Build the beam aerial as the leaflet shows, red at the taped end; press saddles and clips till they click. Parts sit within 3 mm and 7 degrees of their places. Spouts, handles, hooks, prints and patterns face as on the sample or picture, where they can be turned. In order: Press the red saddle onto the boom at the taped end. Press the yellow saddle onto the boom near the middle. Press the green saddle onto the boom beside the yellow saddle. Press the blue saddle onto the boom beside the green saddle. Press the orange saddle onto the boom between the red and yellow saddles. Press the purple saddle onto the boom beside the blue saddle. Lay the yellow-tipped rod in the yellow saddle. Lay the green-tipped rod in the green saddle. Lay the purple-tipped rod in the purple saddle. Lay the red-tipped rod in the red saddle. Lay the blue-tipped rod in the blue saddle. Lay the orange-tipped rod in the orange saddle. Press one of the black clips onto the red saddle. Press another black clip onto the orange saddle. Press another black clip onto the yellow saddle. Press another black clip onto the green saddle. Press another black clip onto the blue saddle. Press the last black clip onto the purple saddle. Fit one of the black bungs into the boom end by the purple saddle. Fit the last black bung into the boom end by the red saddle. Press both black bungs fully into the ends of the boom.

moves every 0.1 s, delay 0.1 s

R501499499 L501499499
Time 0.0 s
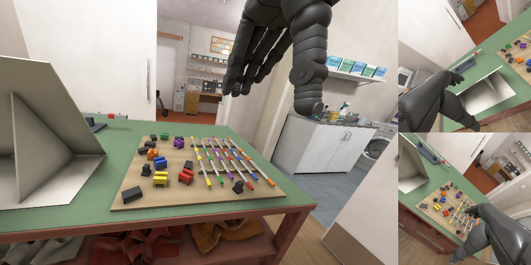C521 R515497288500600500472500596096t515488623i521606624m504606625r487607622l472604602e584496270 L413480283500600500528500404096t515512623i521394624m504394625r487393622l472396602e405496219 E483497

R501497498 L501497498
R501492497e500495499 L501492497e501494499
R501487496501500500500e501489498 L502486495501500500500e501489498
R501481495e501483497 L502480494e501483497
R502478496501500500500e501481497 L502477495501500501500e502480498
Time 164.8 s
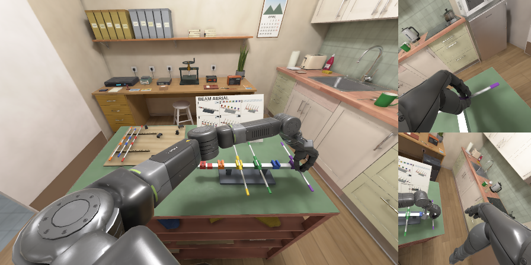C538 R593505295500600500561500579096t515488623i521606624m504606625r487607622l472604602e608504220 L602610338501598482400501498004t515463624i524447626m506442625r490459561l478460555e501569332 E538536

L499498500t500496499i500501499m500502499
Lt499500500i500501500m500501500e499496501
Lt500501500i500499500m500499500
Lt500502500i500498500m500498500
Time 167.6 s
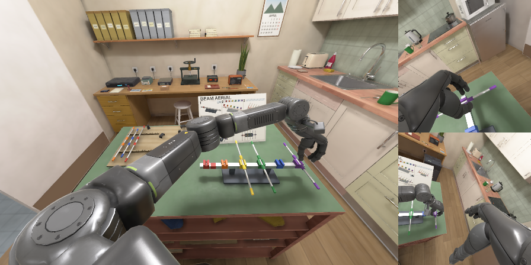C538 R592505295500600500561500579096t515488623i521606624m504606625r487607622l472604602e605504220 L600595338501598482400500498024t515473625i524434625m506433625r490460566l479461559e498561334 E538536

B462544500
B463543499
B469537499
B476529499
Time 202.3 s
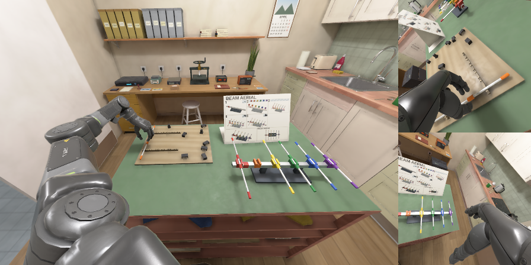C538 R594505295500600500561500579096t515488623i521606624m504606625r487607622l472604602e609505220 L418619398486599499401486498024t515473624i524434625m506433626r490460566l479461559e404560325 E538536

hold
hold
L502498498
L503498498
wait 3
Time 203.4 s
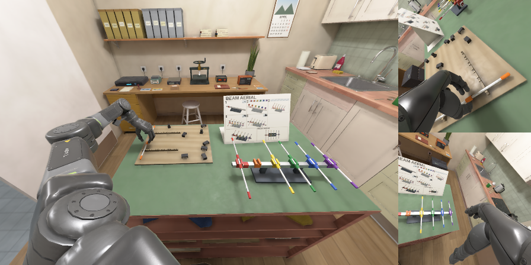C538 R594505295500600500561500579096t515488623i521606624m504606625r487607622l472604602e609505220 L419625397486599500401486497024t515473624i524434625m506433626r490460566l479461559e404561325 E538536

L501510499
L501504499
hold
Lt500497500i500503500m500503500
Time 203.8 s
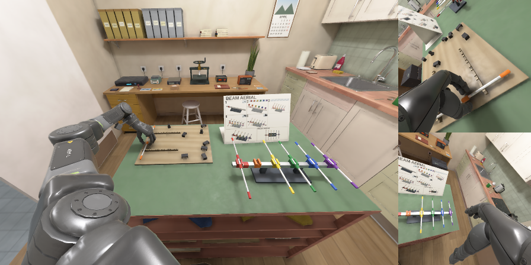C538 R594505295500600500561500579096t515488623i521606624m504606625r487607622l472604602e609505220 L419627397486599500401486497024t515473624i524434625m506433626r490460566l479461559e405562325 E538536

L500499499t500495500i500505500m500506500
Lt500495500i500505500
Lt500496500i500505500m500506500
L501499499t500496500i500505500m500506500
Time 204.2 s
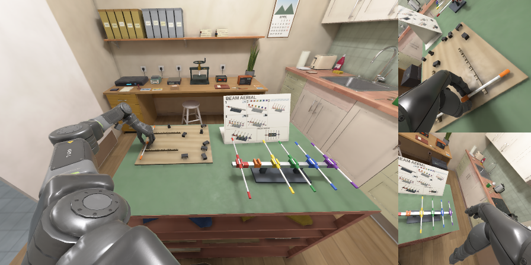C538 R594505295500600500561500579096t515488623i521606624m504606625r487607622l472604602e609505220 L419627397486599500401486497012t515467624i524440626m506440626r490460566l479461559e405562325 E538536

Lt500496500i500505500m500506500
Lt500495500i500506500m500501499
Lt500500499i500506500
Lt501496499i499502499m500504498
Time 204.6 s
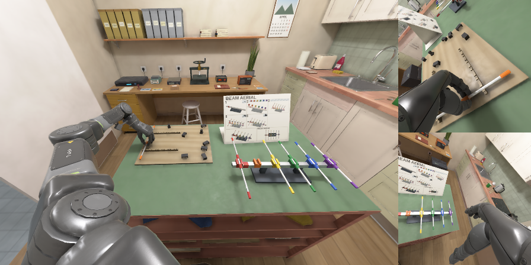C538 R594505295500600500561500579096t515488623i521606624m504606625r487607622l472604602e609505220 L419627397486599500401486497008t515466625i525444626m506441626r490460566l479461559e405562325 E538536

Lt501489497i498504498m500508498r500500499l500500499
Lt502482495i498507497m500510497r500500497l501500497
Lt502481493i498509496m499510495
L500495499r500500497l501499497
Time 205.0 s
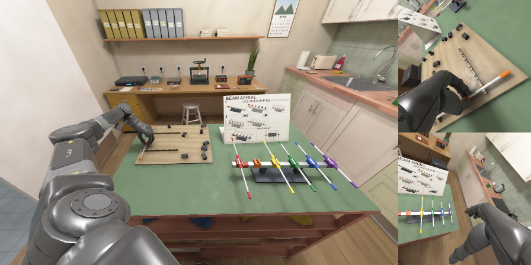C538 R593505295500600500561500579096t515488623i521606624m504606625r487607622l472604602e609505220 L419627397486599500401486497006t515465624i524445626m506443626r490460563l479461557e405562325 E538536

L500487499r500500497l501500497
L501474499499500500500t502483494l500500498
L502462499498500499500m500510496r500500497l500500498
L507453497495499499500
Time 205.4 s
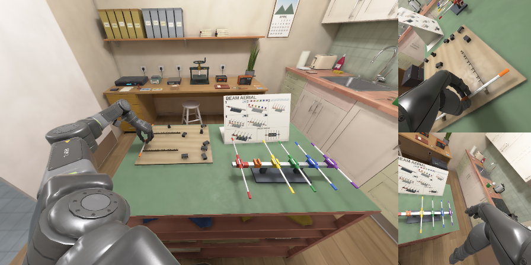C538 R594505295500600500561500579096t515488623i521606624m504606625r487607622l472604602e610505220 L419617397487599498401487497006t515465624i524445625m506443626r491460559l479461554e404560325 E538536

L513447495492499499500r499499497l500499498e508489507
L523450491492500499500
L534456486497501499500
L544468481500501499500t502482494r500499499l500499499
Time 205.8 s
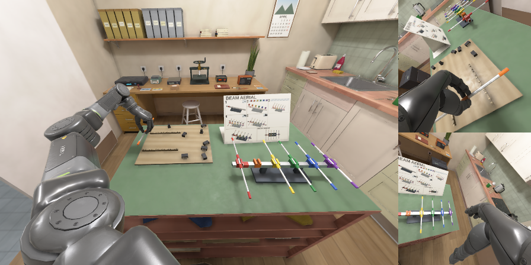C538 R594505295500600500561500579096t515488623i521606624m504606625r487607622l472604602e609504220 L429598393488599491401488498006t515465624i524445625m506443626r490459557l478460552e405556326 E538536

L550479477502501498500
L554489476502501498500
L555495476502501498500r500499499l500499499
L555499476502501498500
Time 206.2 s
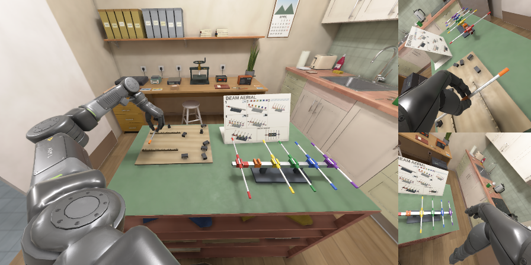C538 R593505295500600500561500579096t515488623i521606624m504606625r487607622l472604602e609504220 L450595385490599494401489499006t515465624i524445625m506443626r490458556l478458551e400554322 E538536

L556499476502501498500
L556499476502501498500
L556499476502501498500
L555499476502501498500
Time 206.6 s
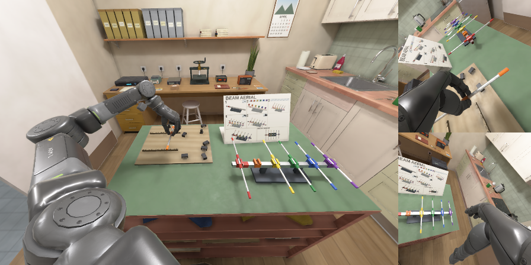C538 R593505295500600500561500579096t515488623i521606624m504606625r487607622l472604602e609504220 L472595376491600497400491500006t515465624i524445625m506443626r490458556l478458551e401555323 E538536

L555499477503501498500
L555499477
L555498476502501498500e520507516
L555498476502501498500
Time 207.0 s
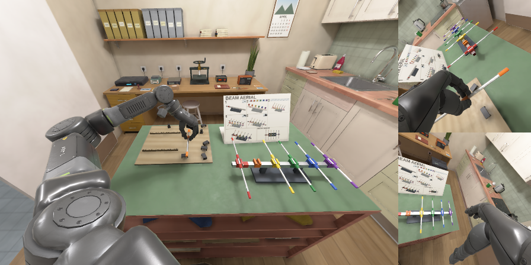C538 R593505295500600500561500579096t515488623i521606624m504606625r487607622l472604602e609504220 L491595368493600500400493501006t515465624i524445625m506443626r490458556l478458551e408558329 E538536

L555498476503501498500
L555499476503501498500
L556499476
L555499476502501499500
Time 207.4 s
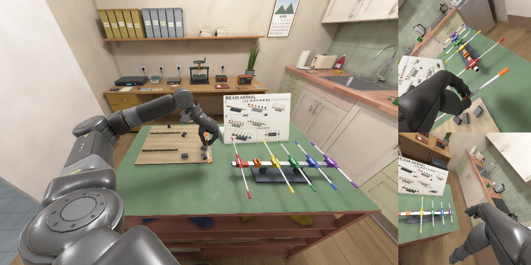C538 R593505295500600500561500579096t515488623i521606624m504606625r487607622l472604602e609504220 L515594359495600503400495502006t515465624i524445625m506443626r490458556l478458551e420562336 E538536

L555499476503501499500
L555499475503501498500
L554499475503501498500e545504513
L554500476503501498500
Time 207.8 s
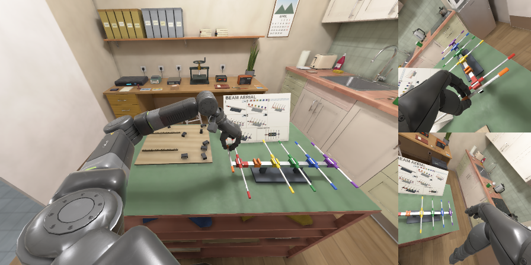C538 R593505295500600500561500579096t515488623i521606624m504606625r487607622l472604602e609504220 L537595350497600507400497504006t515465624i524445625m506443626r490458556l478458551e437565343 E538536

L554501476503501498500
L552506476505501498500
L547512478509501498500
L538517481511501498500
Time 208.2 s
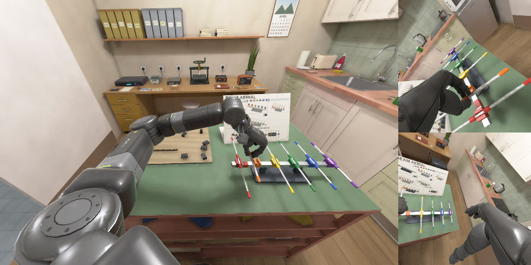C538 R593505295500600500561500579096t515488623i521606624m504606625r487607622l472604602e608504220 L555597343499599513400498505006t515465624i524445625m506443626r490458556l478458551e456567345 E538536

L526520486510501498500
L513518492507501499500
L505515496i499507497r500499500
L501509499
